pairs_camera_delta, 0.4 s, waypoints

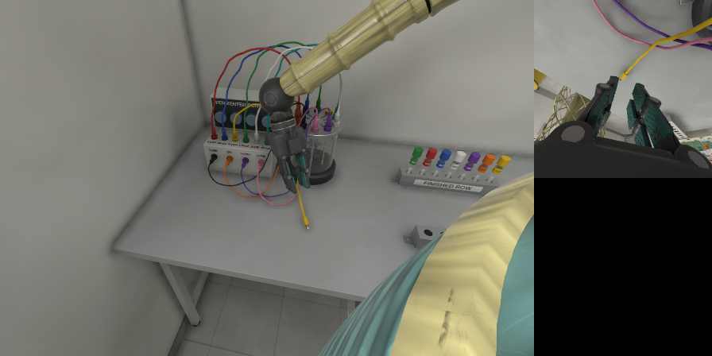R 81 12 707, 25 91 33, 91 -34 23, 26. Base. Camera 602, -1 -75 -66

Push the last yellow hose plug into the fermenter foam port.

position x=+12 y=+4 z=+38 rotation rx=-4.9 ry=-2.7 rz=+2.4 | base forward=+0 left=+0 turn_left=+0.0
